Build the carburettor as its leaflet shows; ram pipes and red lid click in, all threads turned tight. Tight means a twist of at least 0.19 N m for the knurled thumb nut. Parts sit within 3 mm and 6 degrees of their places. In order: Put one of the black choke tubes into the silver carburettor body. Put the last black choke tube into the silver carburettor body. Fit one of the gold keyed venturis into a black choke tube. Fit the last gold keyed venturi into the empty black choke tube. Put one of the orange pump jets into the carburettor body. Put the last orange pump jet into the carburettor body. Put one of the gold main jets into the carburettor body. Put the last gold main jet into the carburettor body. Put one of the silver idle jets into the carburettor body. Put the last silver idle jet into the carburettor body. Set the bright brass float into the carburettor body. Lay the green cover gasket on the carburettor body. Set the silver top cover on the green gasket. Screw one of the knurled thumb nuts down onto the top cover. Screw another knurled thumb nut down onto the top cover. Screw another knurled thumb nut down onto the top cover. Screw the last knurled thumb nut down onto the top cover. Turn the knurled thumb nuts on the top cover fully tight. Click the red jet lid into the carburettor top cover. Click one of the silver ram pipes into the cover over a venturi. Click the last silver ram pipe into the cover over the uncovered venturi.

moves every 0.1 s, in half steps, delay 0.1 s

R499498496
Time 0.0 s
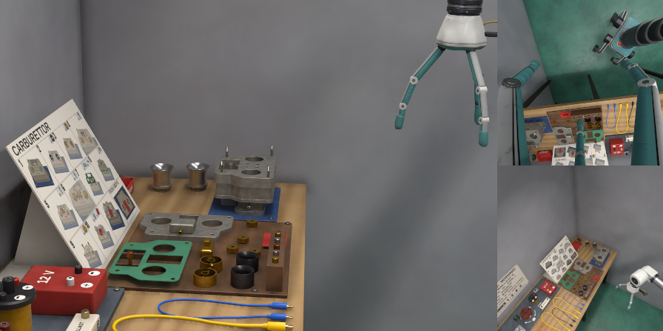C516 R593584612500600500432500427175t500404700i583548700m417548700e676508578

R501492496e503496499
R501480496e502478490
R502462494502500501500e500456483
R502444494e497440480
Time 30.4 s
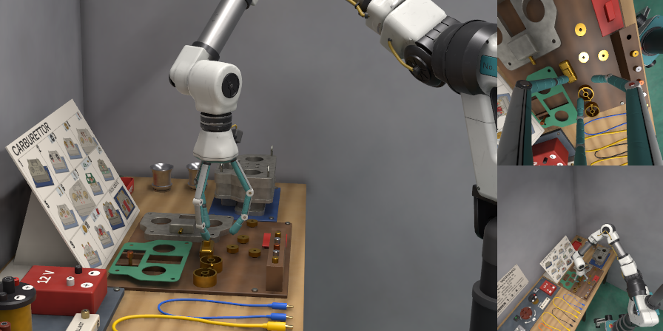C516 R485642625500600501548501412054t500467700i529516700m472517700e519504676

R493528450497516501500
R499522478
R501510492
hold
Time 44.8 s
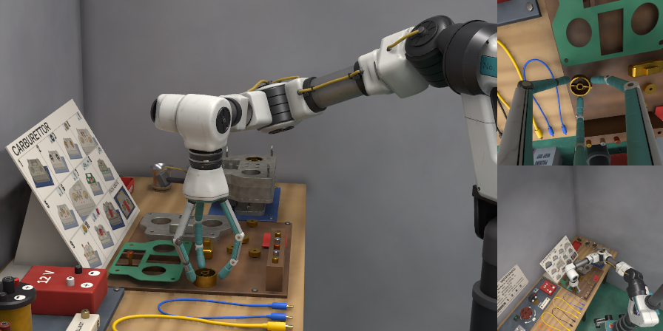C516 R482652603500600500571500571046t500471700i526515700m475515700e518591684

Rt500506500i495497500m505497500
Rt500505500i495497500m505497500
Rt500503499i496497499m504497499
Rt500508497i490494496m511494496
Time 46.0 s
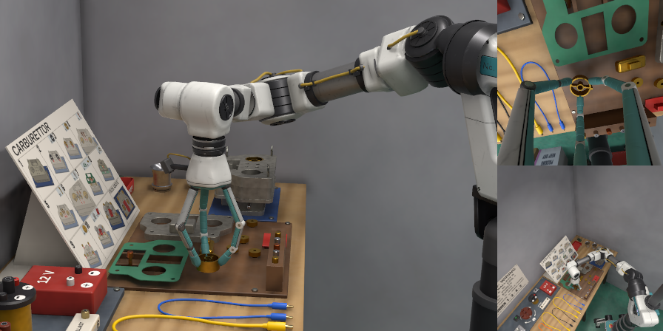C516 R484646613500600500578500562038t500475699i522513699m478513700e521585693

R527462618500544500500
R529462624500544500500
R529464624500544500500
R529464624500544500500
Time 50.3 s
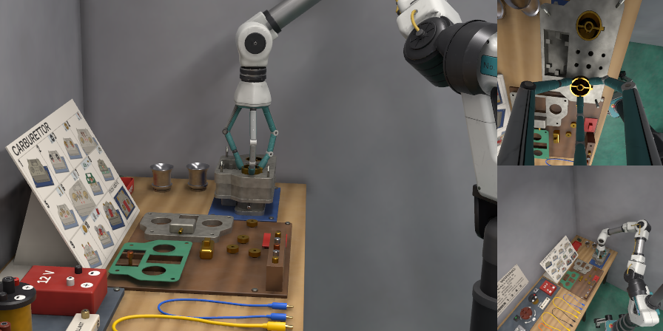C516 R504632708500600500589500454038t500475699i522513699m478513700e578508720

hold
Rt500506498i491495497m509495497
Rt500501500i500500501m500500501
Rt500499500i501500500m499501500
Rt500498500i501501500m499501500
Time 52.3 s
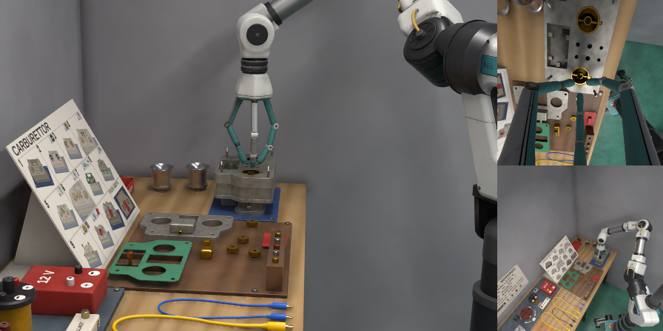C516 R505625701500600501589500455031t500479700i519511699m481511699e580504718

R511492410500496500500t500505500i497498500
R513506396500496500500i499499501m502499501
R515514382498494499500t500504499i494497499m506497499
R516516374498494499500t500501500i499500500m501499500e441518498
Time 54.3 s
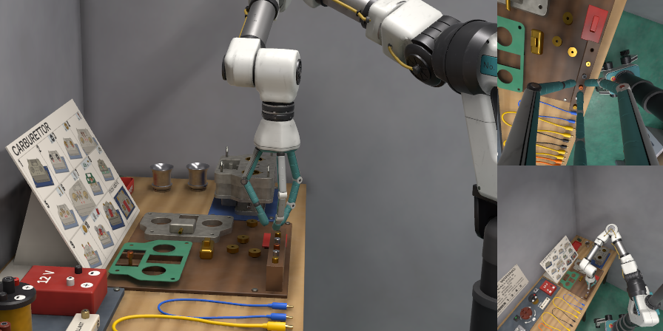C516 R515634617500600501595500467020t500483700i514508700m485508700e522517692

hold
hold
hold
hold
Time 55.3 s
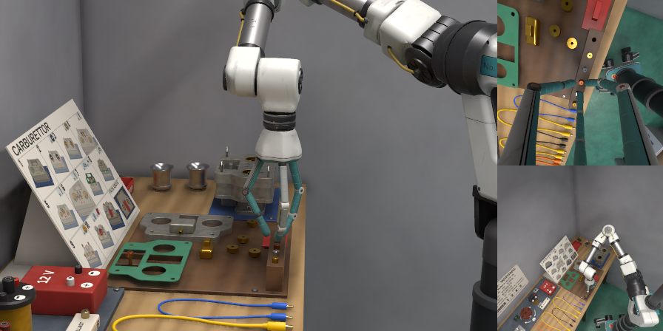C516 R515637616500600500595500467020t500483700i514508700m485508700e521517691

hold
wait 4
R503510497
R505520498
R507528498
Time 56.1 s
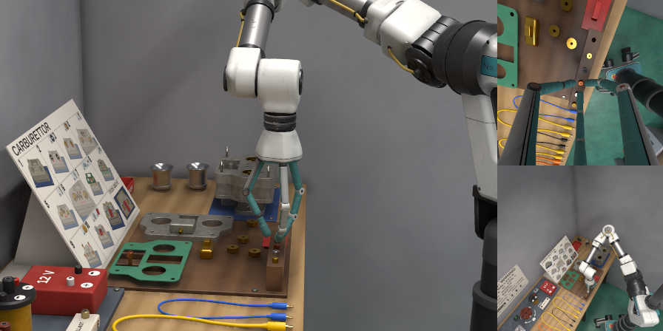C516 R515638616500600500595500467020t500483700i514508700m485508700e520518690

R506528500t500503500i497498500m503498500
R504520499t500505500i495497500m505497500
R503512499t500505500
Rt500505500i495497500m505497500
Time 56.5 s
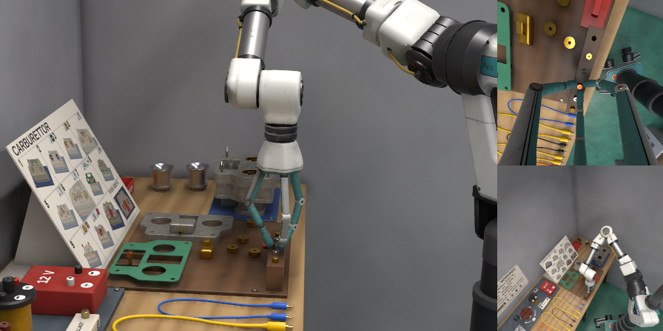C516 R516643616500600500595500467011t500488700i510506700m490506700e518519688

Rt500505500i495497500m505497500
Rt500501500i499499500m501499500
Rt500506498i492496497m507496497
Rt500511495i486492493m513492493
R503498499t500515494i482490492m518490492
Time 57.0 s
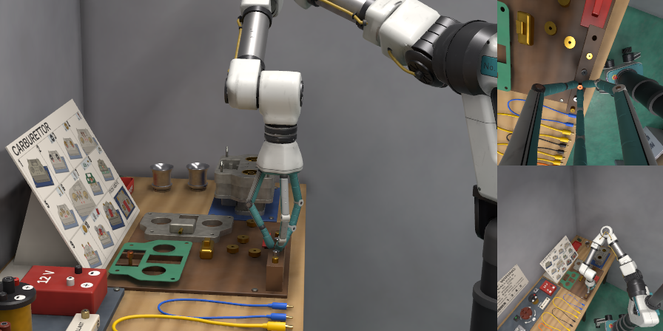C516 R516643616500600500595500467008t500490700i509505700m491505700e518519688

R503486499
R503472499t500513495
R504456499
R504444501
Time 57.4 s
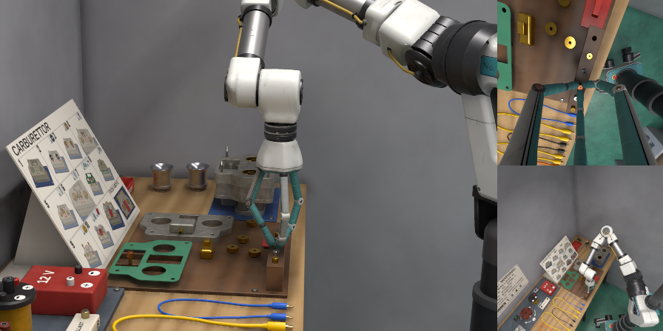C516 R516640616500600500595500468006t500491699i508505699m492505699e520518690

R502442511
R500446523
R499462538
R496476545
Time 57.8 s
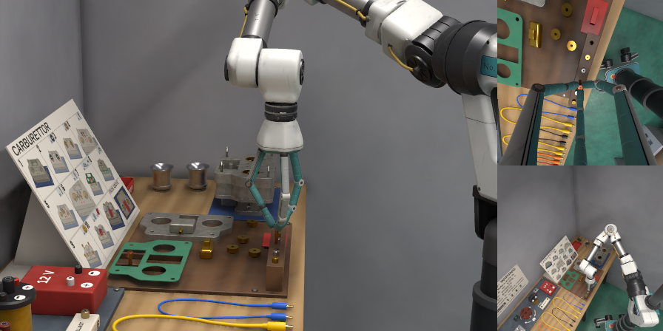C516 R515631619500600500595500468006t500491699i508505699m492505699e527519699

R497488550e550586580
R497492550e551596576
R497492548e551574564
R497492548502498501500e553518543
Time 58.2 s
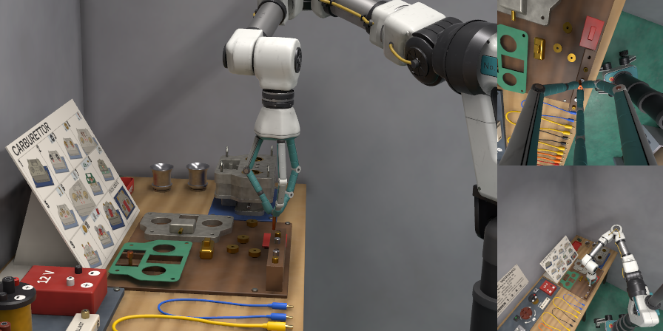C516 R514629628500600499595499467006t500491699i508505699m492505699e536532712

R496492545e549462522
R497492548e552424508
R495492549e552414502
R494490562
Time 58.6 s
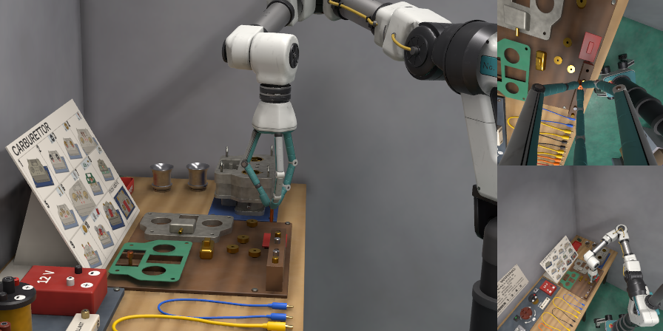C516 R513628636500600500595500468006t500491699i508505699m492505699e545523714

R491488588
R487484612
R488482626
R487484629
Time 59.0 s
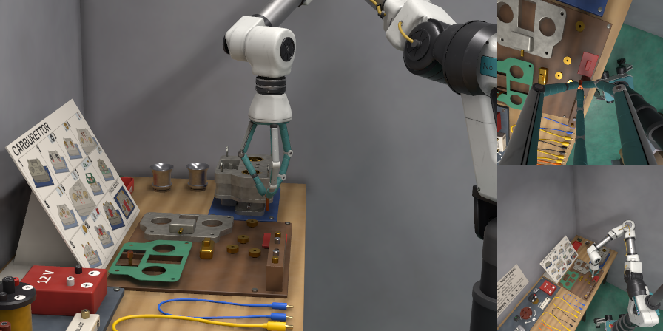C516 R511626652500600500595500468006t500491699i508505699m492505699e560509716

R487484629502498501500
R487486629
R487484629
R489484630
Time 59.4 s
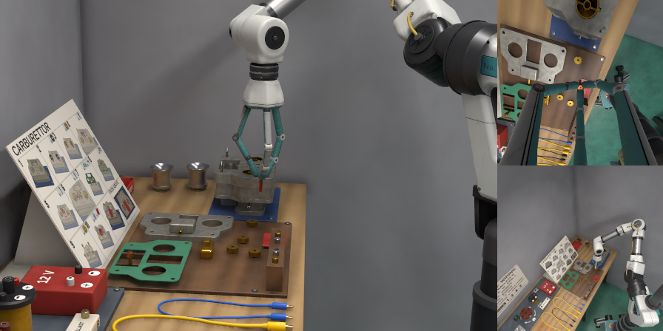C516 R508623675500600500595500469006t500491699i508505699m492505699e575504717

R487486627
R487488627
R487490627502498501500
R486490625
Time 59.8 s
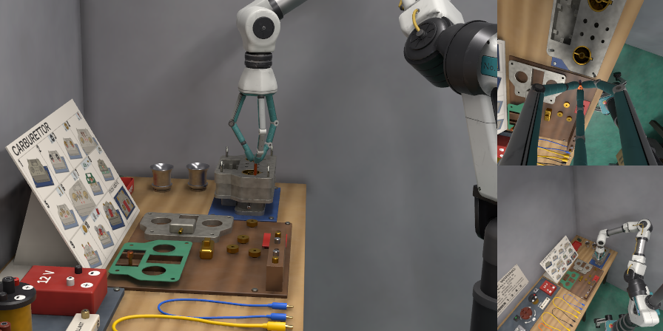C516 R506621698500600500595500469006t500491699i508505699m492505699e583505719

R488492619
R489498600
R492506574
R497510544
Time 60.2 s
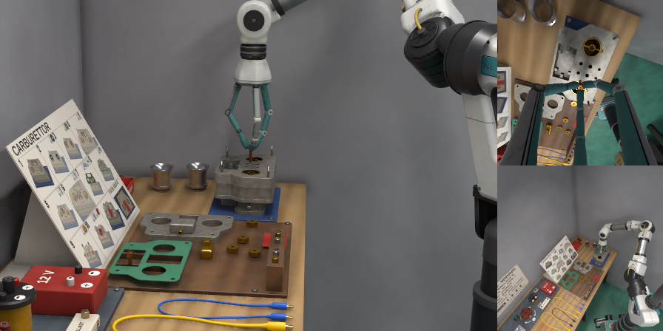C516 R504621719500600500595500470006t500491699i508505699m492505699e585508721

R499506521
Rt500511496i483489492m517490492
hold
hold
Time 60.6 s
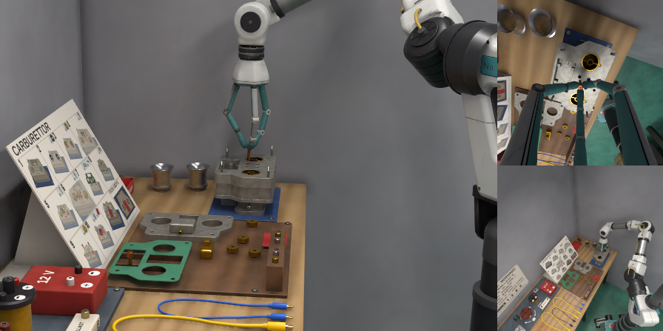C516 R503622723500600500595500470006t500491699i508505699m492505699e585509721

hold
hold
R501498496
R499498496
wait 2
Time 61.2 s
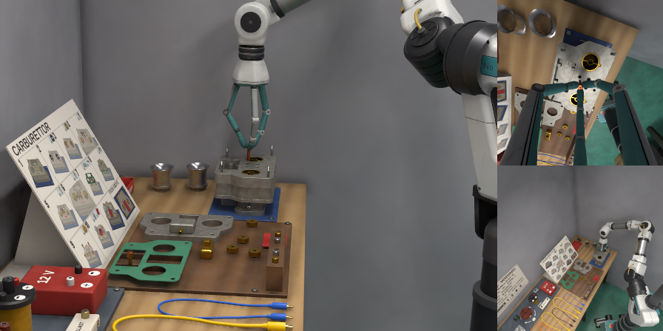C516 R503622723500600500595500470006t500491699i508505699m492505699e584509721

hold
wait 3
R500498506
R498500512501500498500
R498502512
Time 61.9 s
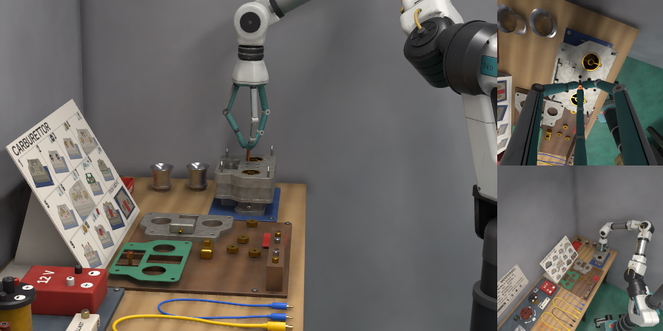C516 R503622724500600500595500470006t500491699i508505699m492505699e584509721

R499506504
R501512498e490520509
R503516497
R503514499
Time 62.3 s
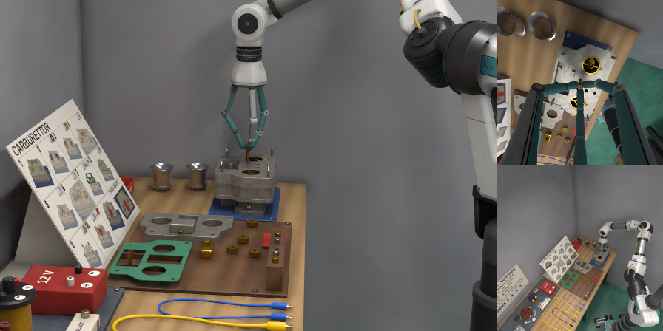C516 R502624725501600501595499470006t500491699i508505699m492505699e583511722

hold
hold
hold
R501508498
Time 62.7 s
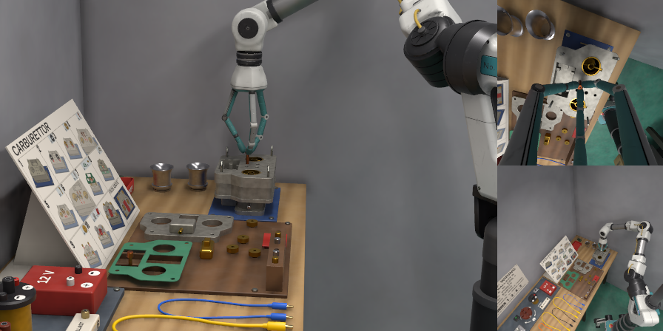C516 R503626725501600501595500470006t500491699i508505699m492505699e583511722

R501522498
R501532498
R501532498t500509497i486493494m513492495
R501522496t500503499i495498498m504497498
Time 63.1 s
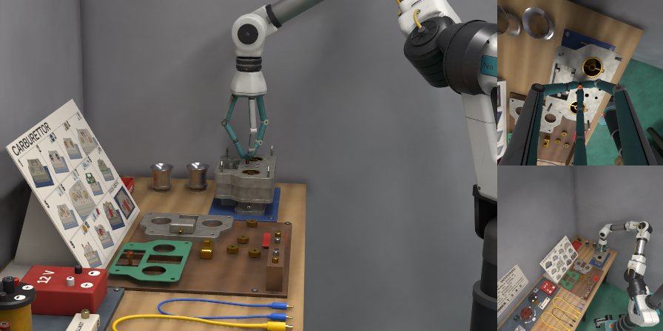C516 R502631725501600501595499470006t500491699i508505699m492505699e581513723

Rt500499500i501500500m499500500
Rt500499500i501500500m499501500
Rt500498500i502501500m499501500
R503498499t500498500i502501500m498501500
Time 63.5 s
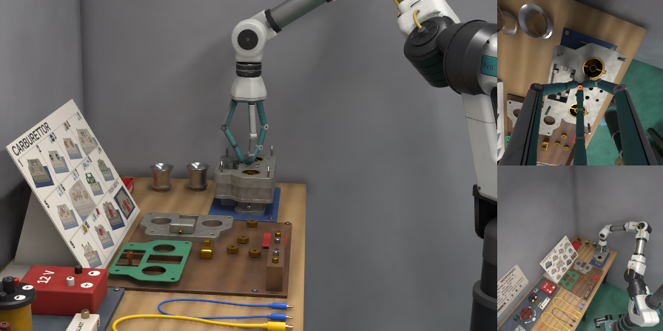C516 R502632725501600501595500470010t500488699i510506699m490506699e580514723

Rt500498500i502501500m498501500
Ri502501500m498502500
hold
Rm499501500
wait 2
R499480496t500498500i501501500m499500500
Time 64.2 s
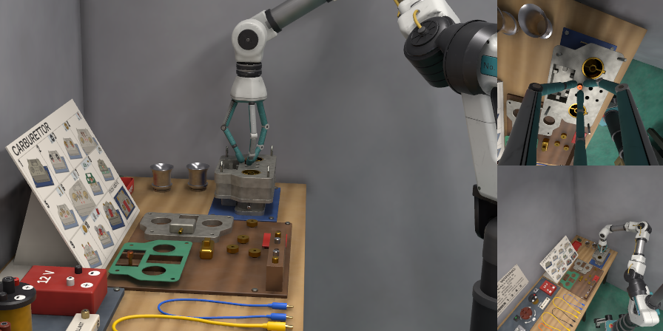C516 R503632725501600501595500470015t500487699i512507699m488508699e580514723

R496464488
R485456465i501501500
R471460438t500499500m499501500
R458466412i501500500
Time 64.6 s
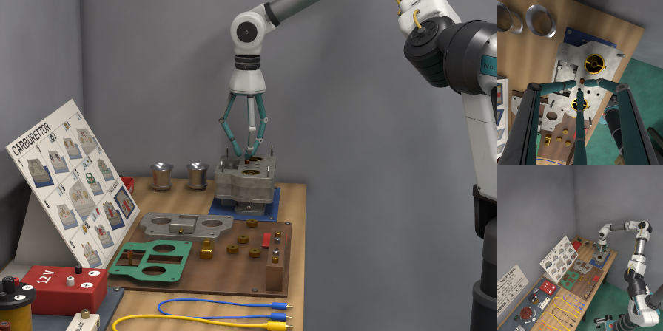C516 R500626720500600501595500470018t500485699i514508699m487508699e580511722

R449472400500502500500
R452482404e446518497
R458492410
R455504407
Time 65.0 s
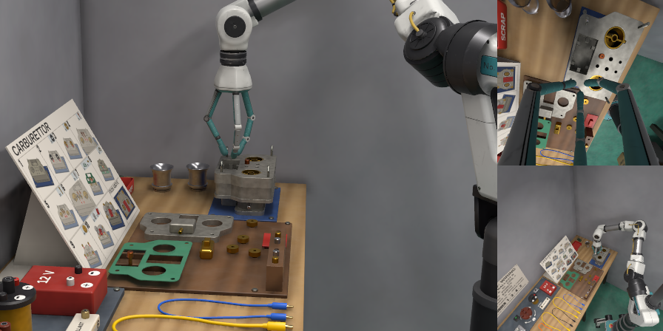C516 R492623704501600501595500469019t500484699i514508699m486508699e571512721

R449512396499502502500
R443518383
R440520378500504500500
R438520377
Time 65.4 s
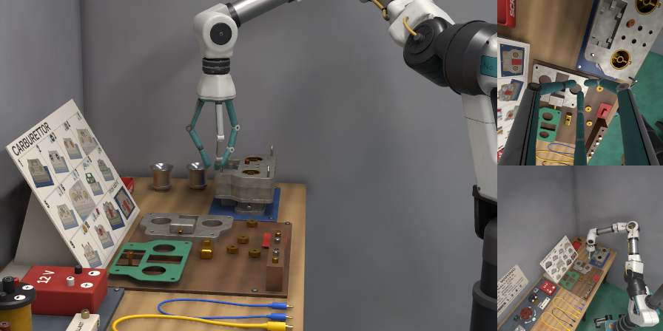C516 R482626685501600501595500468019t500484699i514508699m486508699e557520719

R438520377e403622490
R441518381497502501500e412656489
R444518386
R446518386499504502500e417712453
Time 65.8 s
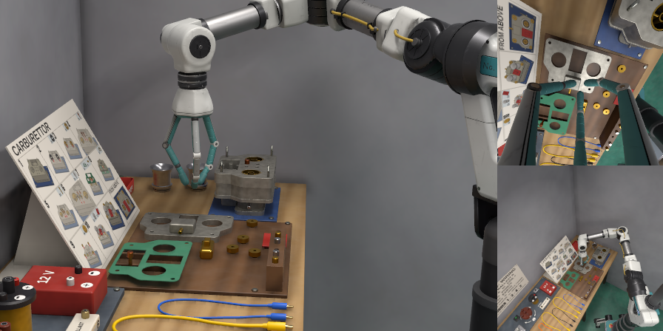C516 R471630664501600500594499467019t500484699i514508699m486508699e541545717

R443520383499504502500
R439518375
R440518372501502503500
R442518372
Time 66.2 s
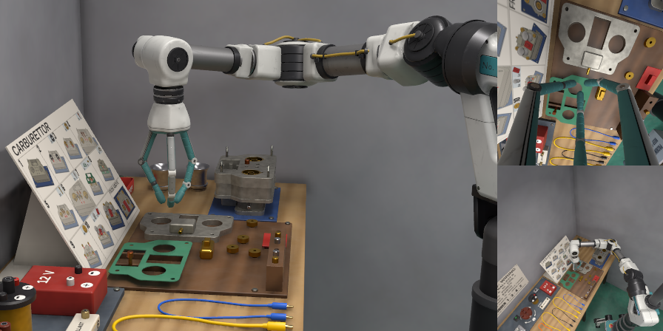C516 R460634643501600500594499465019t500484699i514508699m486508699e525576701

R442518374501502503500
R445516382
R450516392499502502500
R462520418
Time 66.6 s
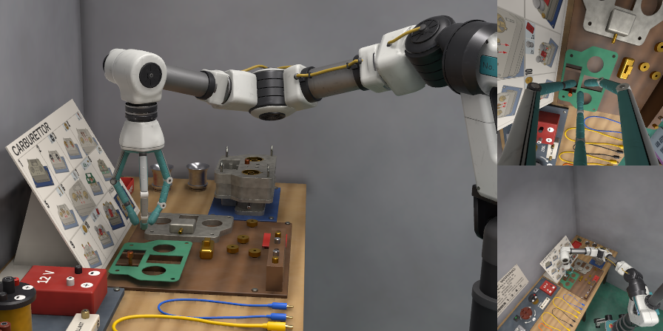C516 R449637622501600500593499464019t500484699i514508699m486508699e513585681

R475528446
R488522474
R497512490
hold
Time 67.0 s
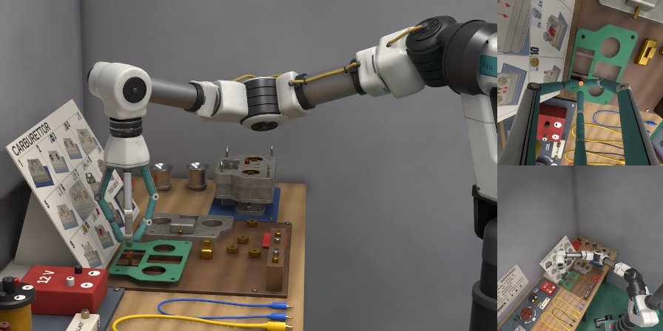C516 R445641615500600500593500463019t500484699i514508699m486508699e510587674

hold
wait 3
R504496499
R506496502
hold
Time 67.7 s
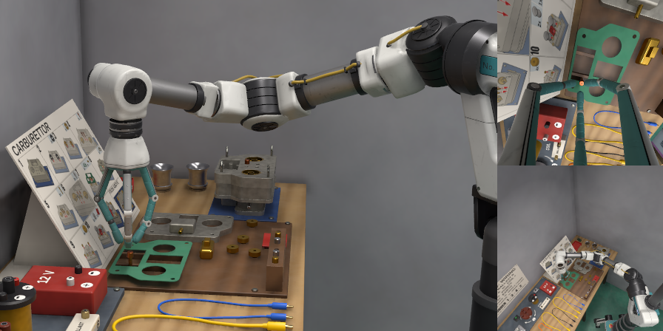C516 R445641615500600500593500464019t500484699i514508699m486508699e510587674

hold
hold
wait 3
R505508498
R508520496
